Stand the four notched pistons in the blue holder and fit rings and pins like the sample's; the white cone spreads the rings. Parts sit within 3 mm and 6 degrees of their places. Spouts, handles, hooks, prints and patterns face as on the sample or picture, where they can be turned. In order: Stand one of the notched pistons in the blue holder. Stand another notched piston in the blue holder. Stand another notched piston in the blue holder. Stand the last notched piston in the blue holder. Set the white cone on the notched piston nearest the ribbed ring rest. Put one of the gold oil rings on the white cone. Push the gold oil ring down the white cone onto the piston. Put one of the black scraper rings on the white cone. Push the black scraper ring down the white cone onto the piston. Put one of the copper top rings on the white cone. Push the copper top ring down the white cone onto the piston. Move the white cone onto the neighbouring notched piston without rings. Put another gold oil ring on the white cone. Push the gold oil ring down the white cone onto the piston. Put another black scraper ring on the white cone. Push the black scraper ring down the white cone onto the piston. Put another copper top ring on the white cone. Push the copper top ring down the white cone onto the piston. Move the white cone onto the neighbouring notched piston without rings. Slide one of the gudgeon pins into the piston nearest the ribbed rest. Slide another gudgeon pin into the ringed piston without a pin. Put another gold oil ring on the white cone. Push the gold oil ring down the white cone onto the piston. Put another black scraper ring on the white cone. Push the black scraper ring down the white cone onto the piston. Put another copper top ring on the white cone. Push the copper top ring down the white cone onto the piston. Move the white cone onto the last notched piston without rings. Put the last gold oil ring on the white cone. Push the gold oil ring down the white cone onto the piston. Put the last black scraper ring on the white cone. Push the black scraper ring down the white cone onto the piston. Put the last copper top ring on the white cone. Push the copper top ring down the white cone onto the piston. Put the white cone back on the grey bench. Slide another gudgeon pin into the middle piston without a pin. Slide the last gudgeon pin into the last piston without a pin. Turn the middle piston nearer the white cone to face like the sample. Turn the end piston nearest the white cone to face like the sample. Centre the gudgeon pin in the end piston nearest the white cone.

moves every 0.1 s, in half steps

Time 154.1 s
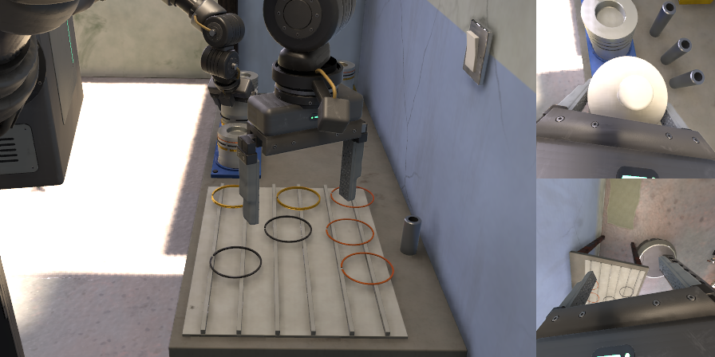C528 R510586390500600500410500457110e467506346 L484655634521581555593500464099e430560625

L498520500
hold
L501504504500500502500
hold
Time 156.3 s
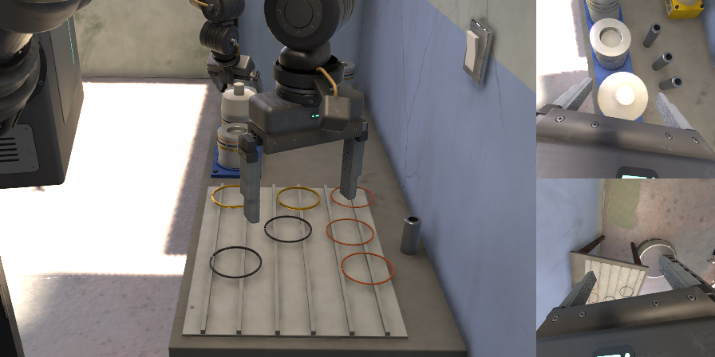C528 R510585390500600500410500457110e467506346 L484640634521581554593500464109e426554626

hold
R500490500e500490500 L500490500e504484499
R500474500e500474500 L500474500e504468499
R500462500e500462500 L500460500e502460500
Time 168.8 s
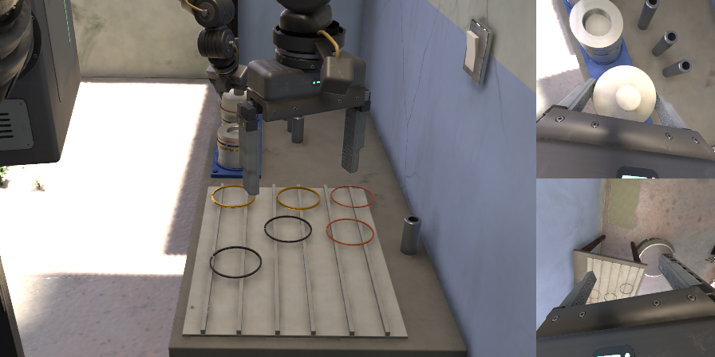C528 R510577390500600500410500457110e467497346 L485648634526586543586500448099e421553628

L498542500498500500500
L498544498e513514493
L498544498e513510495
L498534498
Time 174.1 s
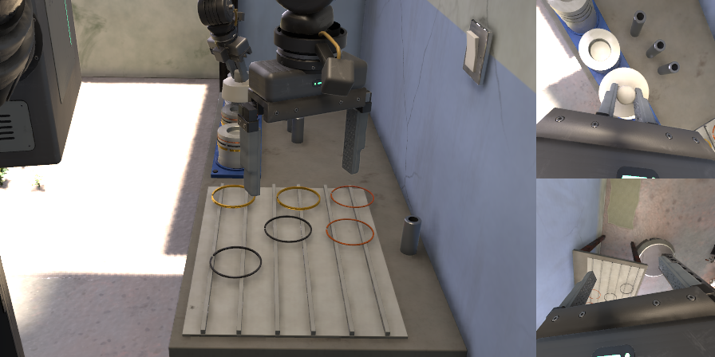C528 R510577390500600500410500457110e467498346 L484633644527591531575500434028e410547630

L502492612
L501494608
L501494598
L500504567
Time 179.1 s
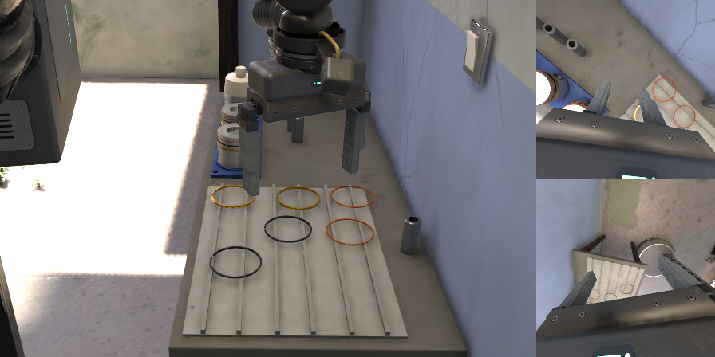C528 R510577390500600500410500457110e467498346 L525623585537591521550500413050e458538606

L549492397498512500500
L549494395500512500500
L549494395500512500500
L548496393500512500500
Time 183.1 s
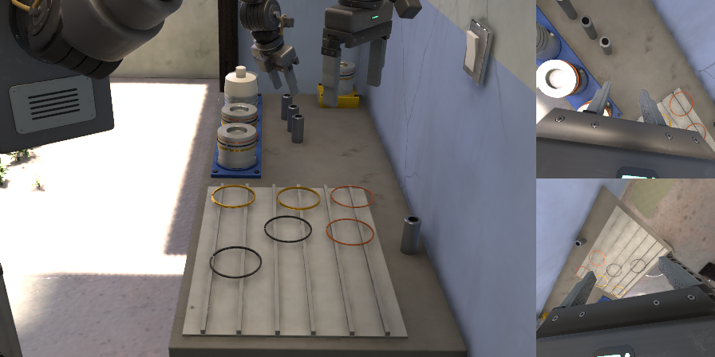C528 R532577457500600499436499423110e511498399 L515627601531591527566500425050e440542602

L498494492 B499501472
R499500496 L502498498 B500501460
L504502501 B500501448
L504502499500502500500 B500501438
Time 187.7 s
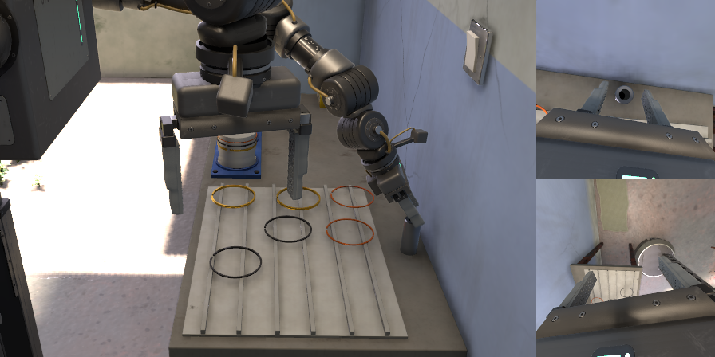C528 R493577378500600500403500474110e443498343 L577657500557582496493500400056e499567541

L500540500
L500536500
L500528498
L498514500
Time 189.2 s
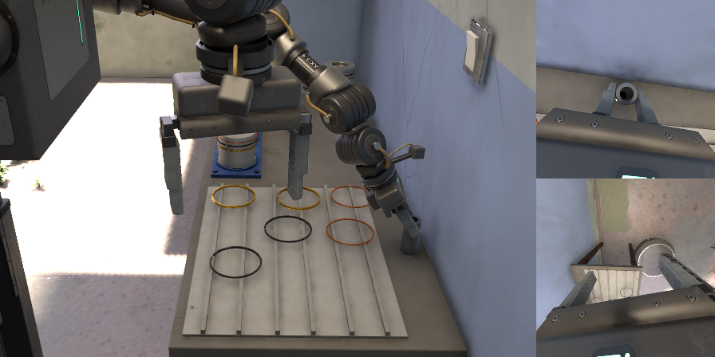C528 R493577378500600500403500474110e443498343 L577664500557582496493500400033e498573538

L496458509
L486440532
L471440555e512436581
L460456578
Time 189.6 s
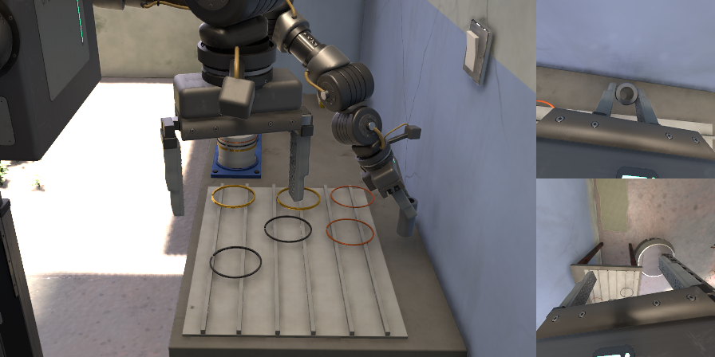C528 R493577378500600500403500474110e443498343 L574654506557582496493500400033e500563549

L451482593
L448496599
L450498599
L448500599
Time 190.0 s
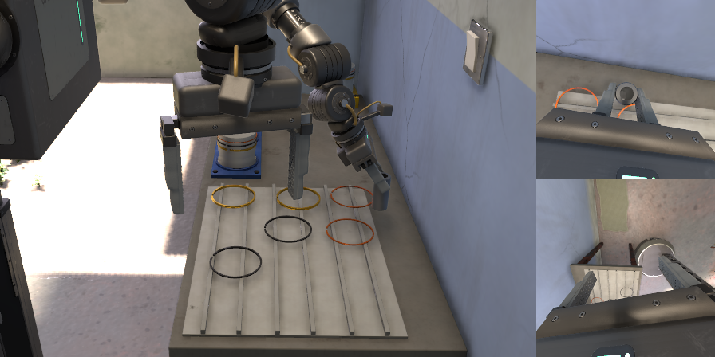C528 R493577378500600500403500474110e443498343 L565652523557582496493500400033e496558572

L448500599
L448498597
L448498597e446500602
L448498597
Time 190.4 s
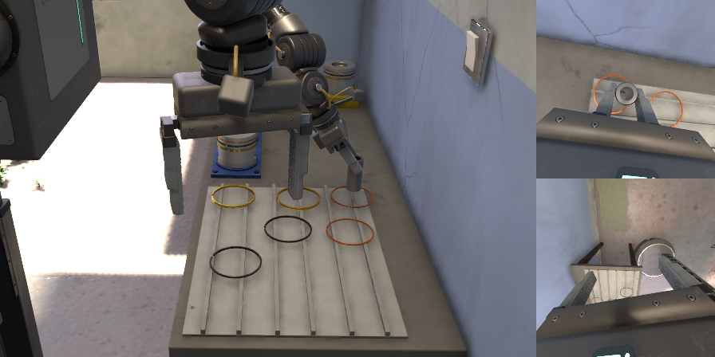C528 R493577378500600500403500474110e443498343 L552652547557582496493500400033e487556593

L448500597
L450498597
L450500597e420510585
L449498595
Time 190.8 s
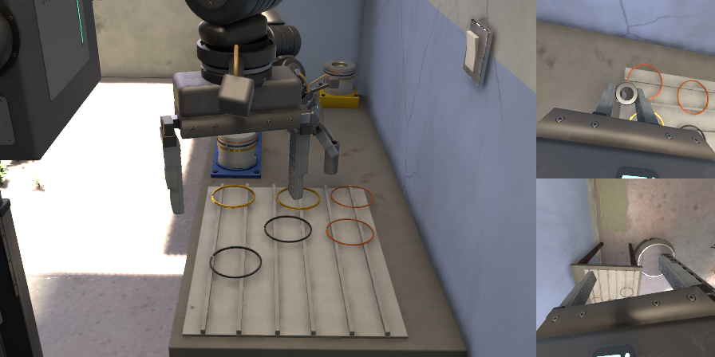C528 R493577378500600500403500474110e443498343 L541652567557582496493500400033e472557612

L448498599
L448498597
L449504595
L456522581
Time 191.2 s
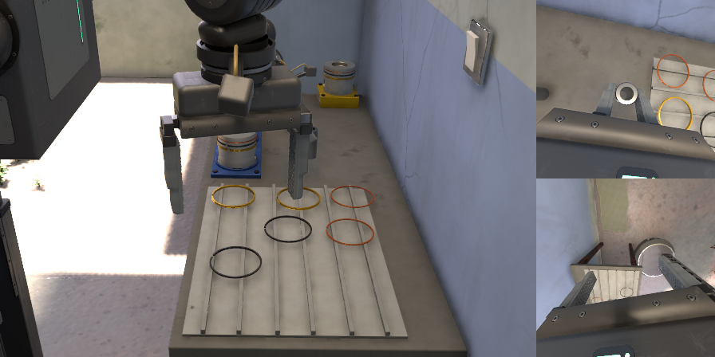C528 R493577378500600500403500474110e443498343 L530652588557582496493500400033e453557626

L465540567e446526526
L478544540e475526509
L491536516
L498520500
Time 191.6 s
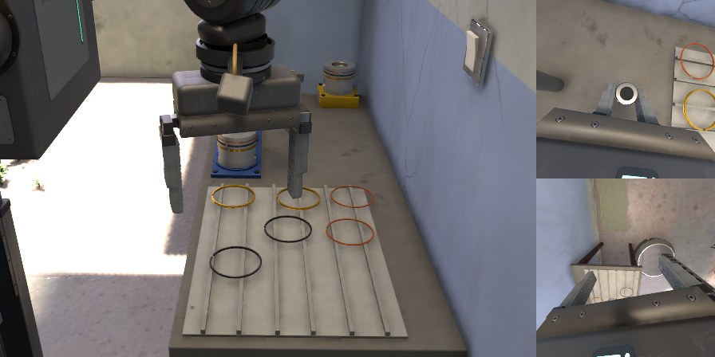C528 R493577378500600500403500474110e443498343 L525661597557582496493500400033e447561629

hold
hold
hold
hold
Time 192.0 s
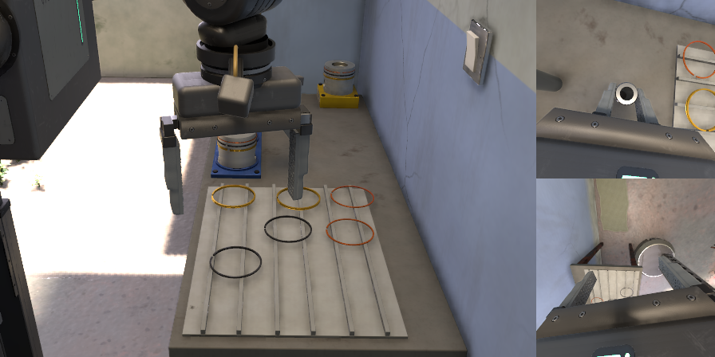C528 R493577378500600500403500474110e443498343 L525662597557582496493500400033e447562628

hold
L502502500
L500506500
L500508498
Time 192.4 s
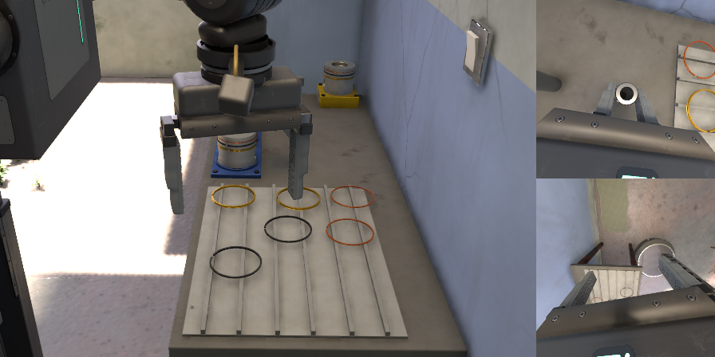C528 R493577378500600500403500474110e443498343 L525662597557582496493500400033e448562628

L498508498
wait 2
L500498500
hold
L500500500500500500523
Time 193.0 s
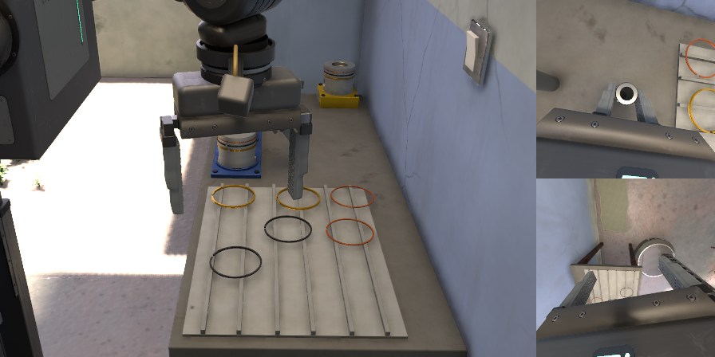C528 R493577378500600500403500474110e443498343 L525664597557582496493500400033e448563628

hold
hold
hold
hold
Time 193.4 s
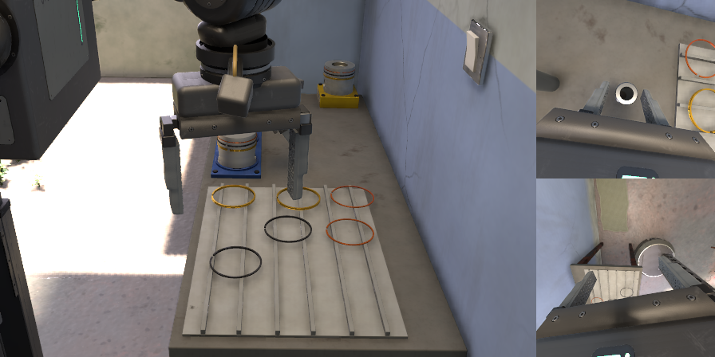C528 R493577378500600500403500474110e443498343 L525664597557582496493500400056e448563628

hold
L500496500
L500482500498496502500
L500468500497492507504
L500464500497486513500
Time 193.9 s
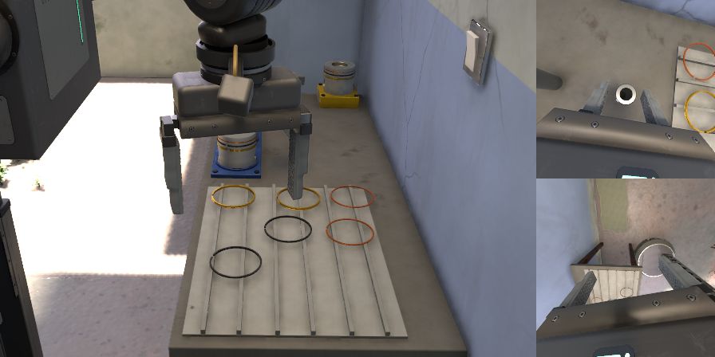C528 R493577378500600500403500474110e443498343 L525662597556583497495499400056e448561628

L498468500494478518500
L500474500492474520500
L498480502494474522500
L498482502495472524500
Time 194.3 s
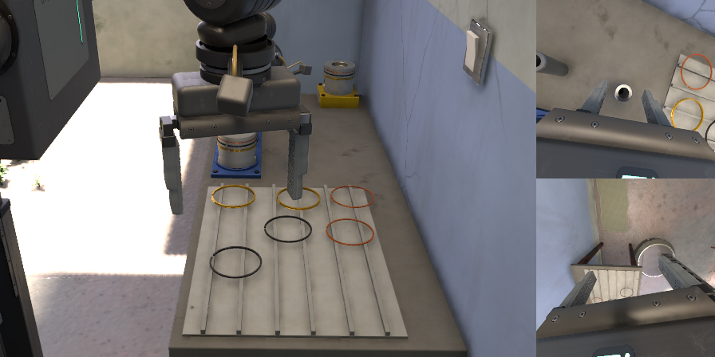C528 R493577378500600500403500474110e443498343 L524655597544590501513495401060e452557627

L498484500493472524500
L498482500493472522500
L498482500494474522500
L498482500494474522500
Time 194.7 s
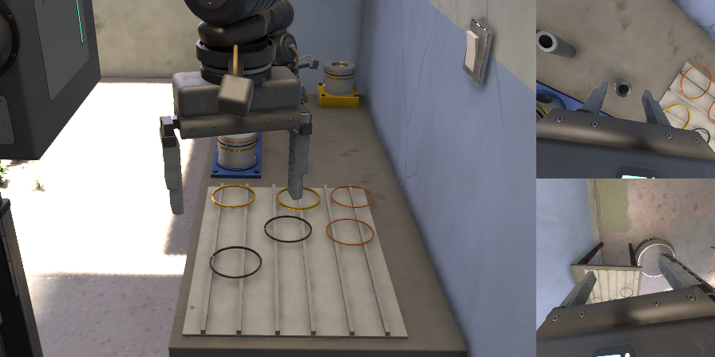C528 R493577378500600500403500474110e443498343 L524652598530595503532493405060e459554623

L498482498495472524500
L498482498493474524500
L498484498493474522500
L498492498494474522500
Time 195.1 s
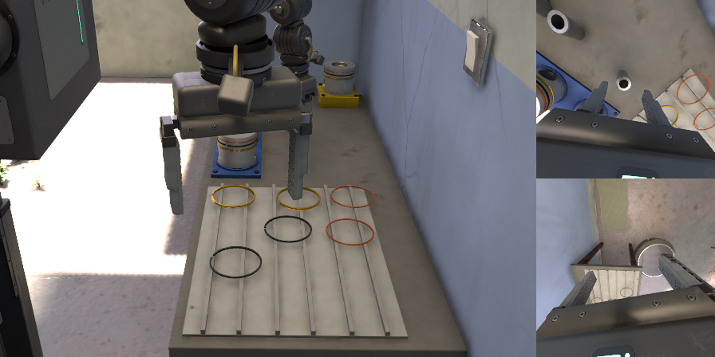C528 R493577378500600500403500474110e443498343 L524648597513599503550495414060e466552618

L498500498494474522500e536496468
L498514498495482515500
L500524500497490507500
L500520500
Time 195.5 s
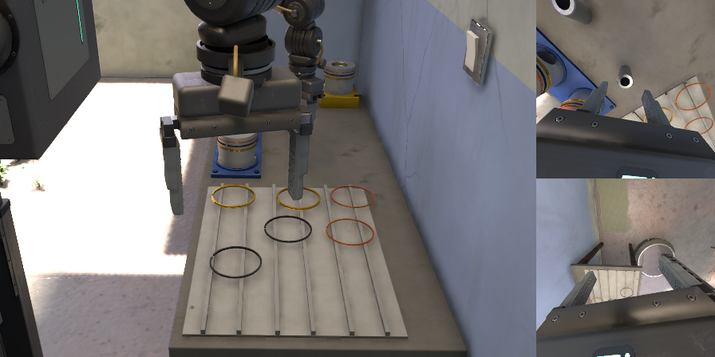C528 R493577378500600500403500474110e443498343 L523650597500600500564499423060e471553613

hold
hold
hold
L500516500500500502492
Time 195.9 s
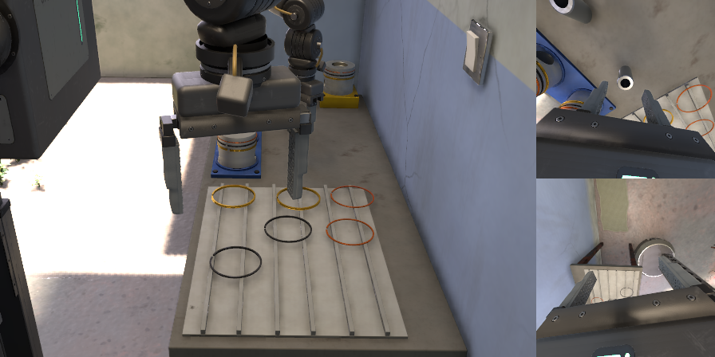C528 R493577378500600500403500474110e443498343 L523651597500600499564499423060e471553613

L500534500
L498546500
L498546500
L498542500
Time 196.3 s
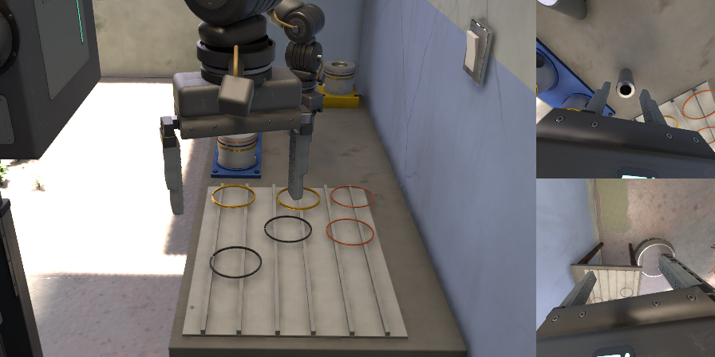C528 R493577378500600500403500474110e443498343 L523659597499600500564500424052e473558611

L500532500
L502518500
hold
hold
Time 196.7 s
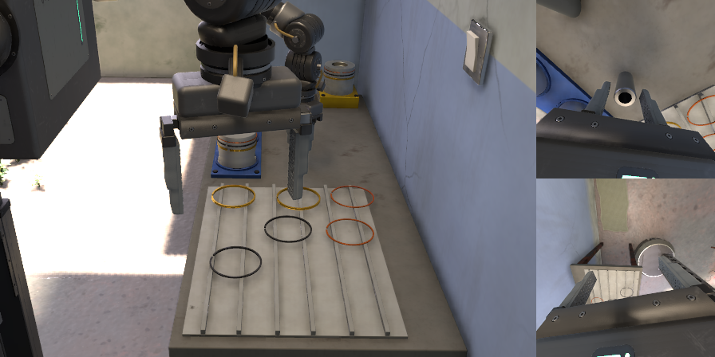C528 R493577378500600500403500474110e443498343 L523664597499600500564500423052e474561609

L498498500502500500466
hold
hold
hold
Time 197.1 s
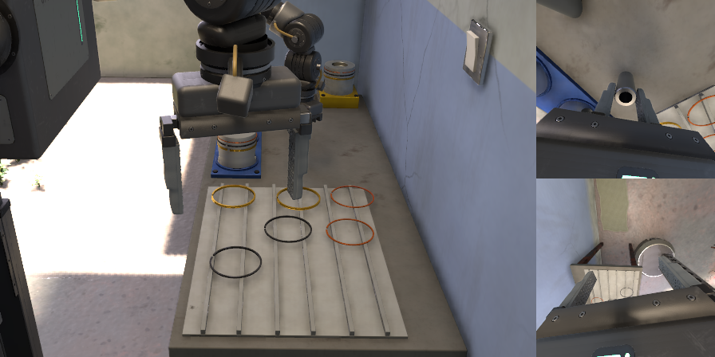C528 R493577378500600500403500474110e443498343 L523664597500600500564501423035e474561609

L500500500
hold
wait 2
L500480500
L500456500500502498500
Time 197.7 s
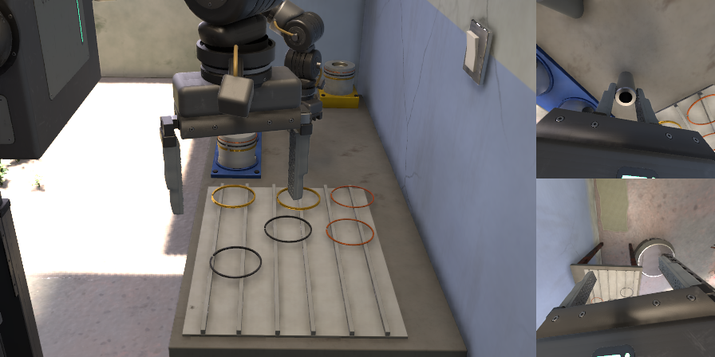C528 R493577378500600500403500474110e443498343 L523663597499600501564501423033e473560610

L502424502501502496500
L500402500505504493500
L496390501506504490500e471432529
L488394501508506488500
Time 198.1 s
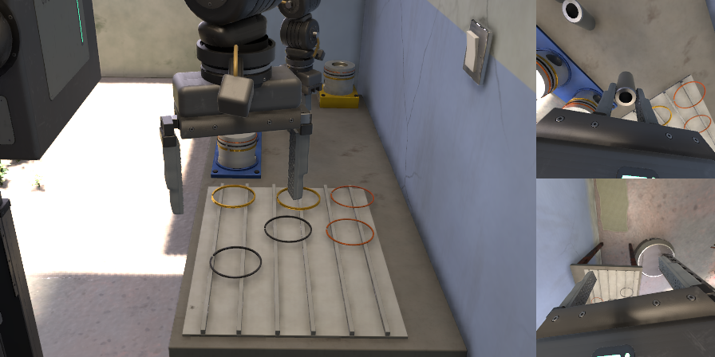C528 R493577378500600500403500474110e443498343 L523641597506600504562499422033e469549615

L468412503510508481500
L449436501511512473500
L435466504512512469500
L429488503511512467500
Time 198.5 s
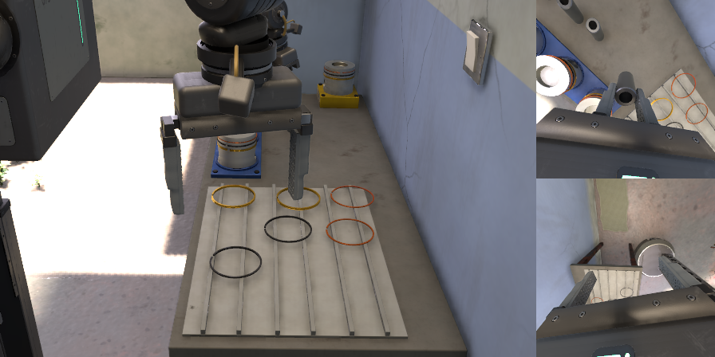C528 R493577378500600500403500474110e443498343 L512630598526596512555495417033e453544626

L428502499511514467500
L428506499511514467500
L430506499509514467500
L432506498510512469500
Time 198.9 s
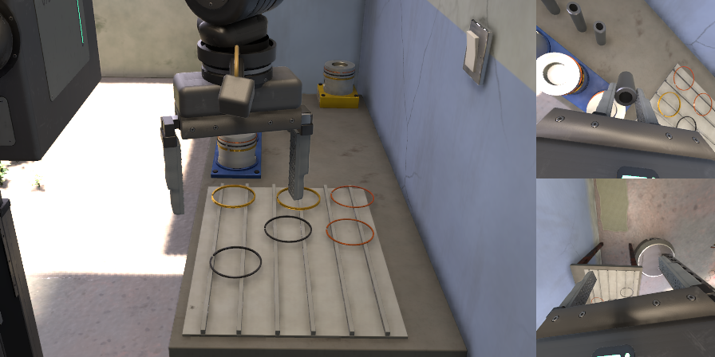C528 R493577378500600500403500474110e443498343 L497631598550585515544490411033e432550635

L442504498509510474500
L452502498507510476500
L459502499507508478500
L465502497506506482500
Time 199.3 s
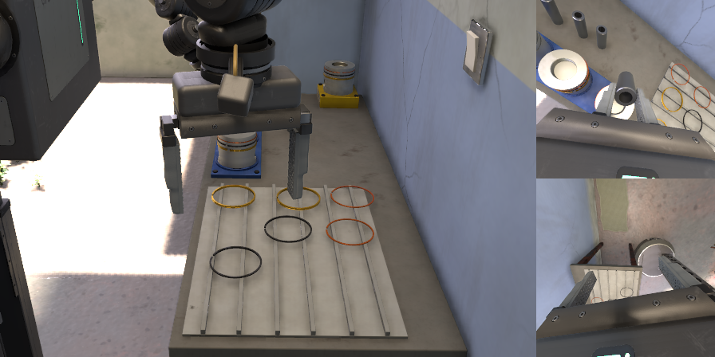C528 R493577378500600500403500474110e443498343 L487632597564575517537489408033e411554638

L471500500505506487500
L479498498503506487500
L482498500503506487500e467514497
L481500498501506487500e494510501
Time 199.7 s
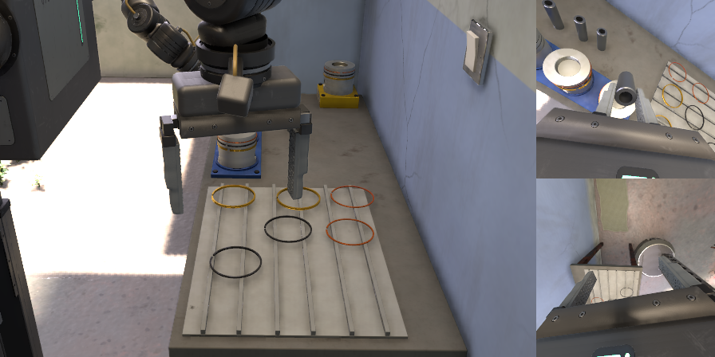C528 R493577378500600500403500474110e443498343 L482633597571568516532488406033e400555638

L481498498503504487500e530506498
L480498502504504491500e545510500
L485496505504502491500e545512498
L487498505504502491500e542518497
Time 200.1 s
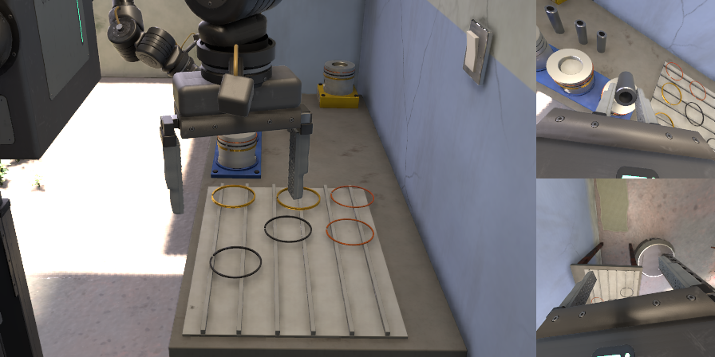C528 R493577378500600500403500474110e443498343 L477633597576563515529488405033e407556638

L485500505504502491500e536524496
L487498505502502489500
L486498503502502489500
L486500501502502491500e511522495
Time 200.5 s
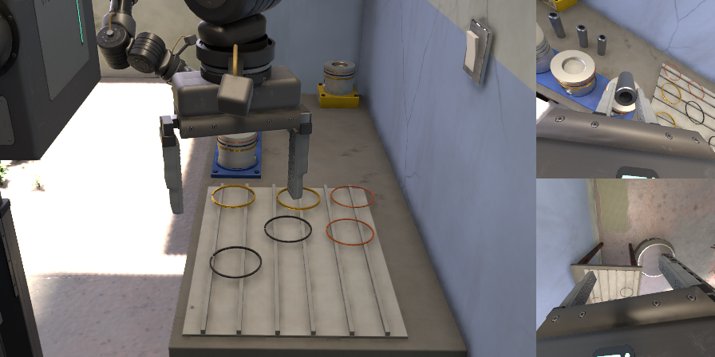C528 R493577378500600500403500474110e443498343 L474633597580558515526488404033e413560638

L487500499503502493500e499522496
L485498499504502491500e486522501
L488498501e489518498
Le490506500
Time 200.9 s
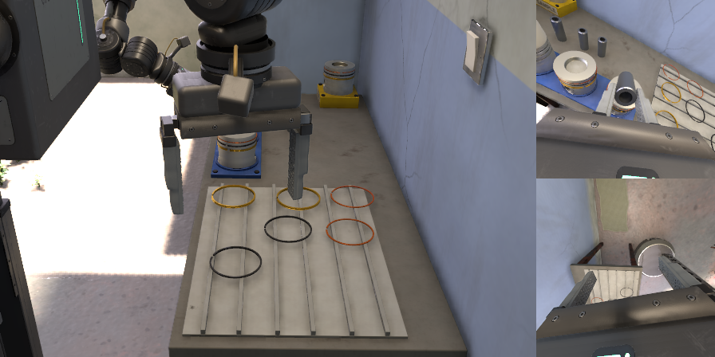C528 R493577378500600500403500474110e443498343 L472633597583554515525489404033e411565637

L498498500
hold
hold
hold
hold
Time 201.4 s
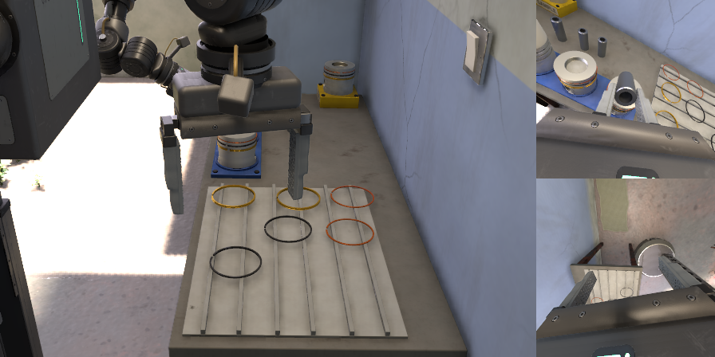C528 R493577378500600500403500474110e443498343 L472633597583554516525489404033e411565637

Le488500501
hold
L498498498
hold
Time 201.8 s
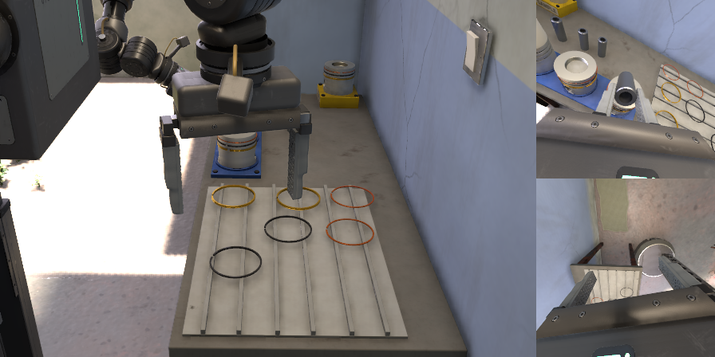C528 R493577378500600500403500474110e443498343 L472633597583554516525489404033e409565637

hold
Le494502499
hold
hold
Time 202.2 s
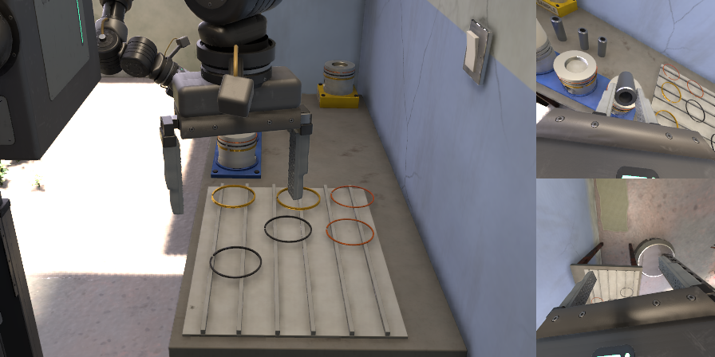C528 R493577378500600500403500474110e443498343 L472633597582555516525489404033e408565637

hold
Le492500500
hold
hold
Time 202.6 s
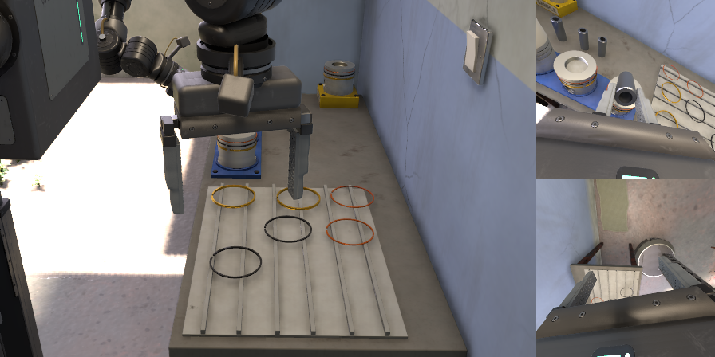C528 R493577378500600500403500474110e443498343 L472633597582554516525489404033e407565637

hold
hold
hold
Le490500500
hold
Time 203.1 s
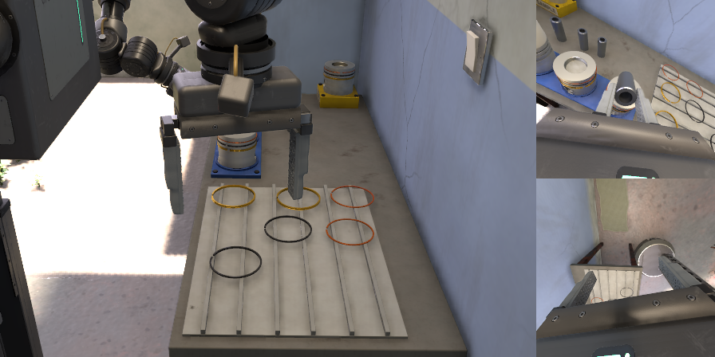C528 R493577378500600500403500474110e443498343 L472633597583554515525489404033e407565637

hold
L500496500
hold
hold
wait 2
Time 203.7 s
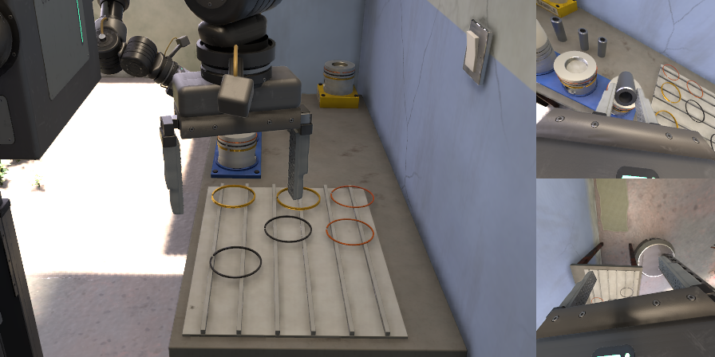C528 R493577378500600500403500474110e443498343 L472633597582554515525489404033e406565637

Le488500501
hold
hold
hold
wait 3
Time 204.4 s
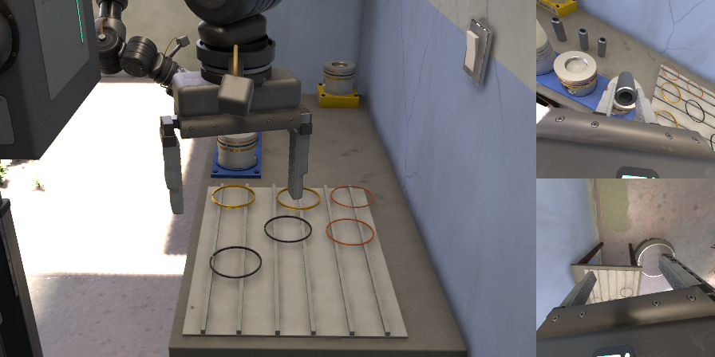C528 R493577378500600500403500474110e443498343 L472633597582554515525489404033e405565637

hold
Le492502500
hold
hold
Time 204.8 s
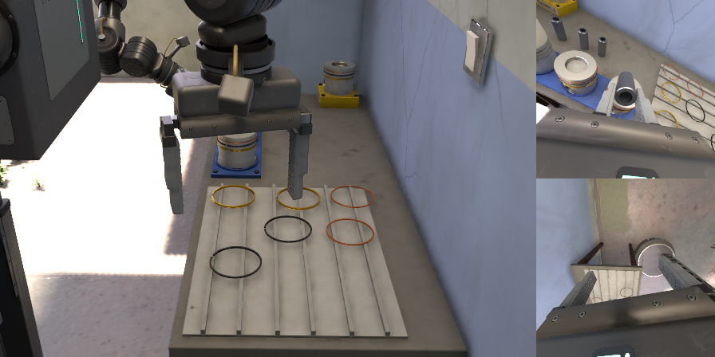C528 R493577378500600500403500474110e443498343 L471633597582555516525489404033e404565637

hold
hold
Le490500500
hold
hold
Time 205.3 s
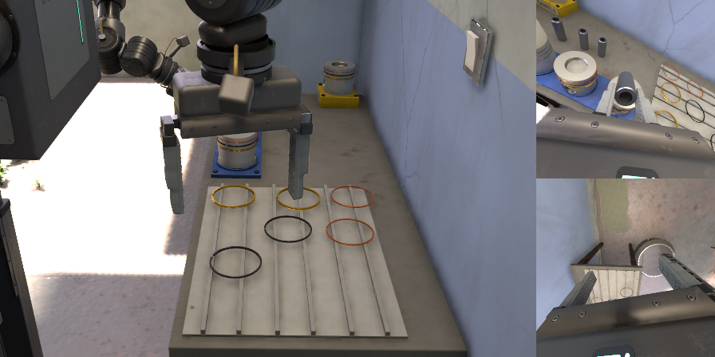C528 R493577378500600500403500474110e443498343 L472633597582555516525489404033e402565637

hold
hold
hold
Le491504498
hold
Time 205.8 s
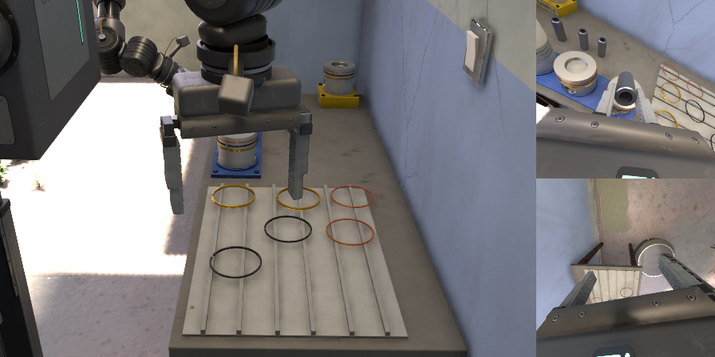C528 R493577378500600500403500474110e443498343 L472633597583554515525489404033e402565637

hold
Le492500500
hold
hold
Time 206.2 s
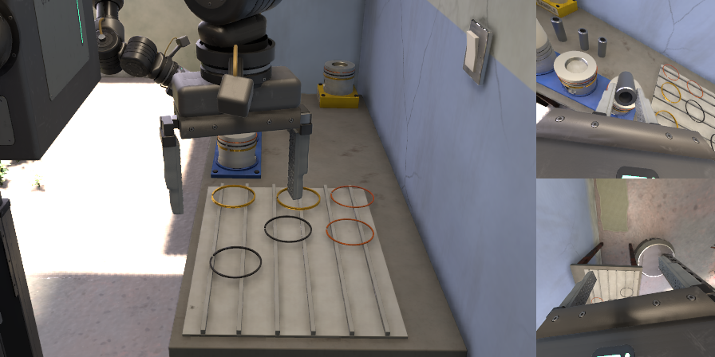C528 R493577378500600500403500474110e443498343 L472633597582554516525489404033e400565637

hold
Le489502498
hold
L482500500504504489500
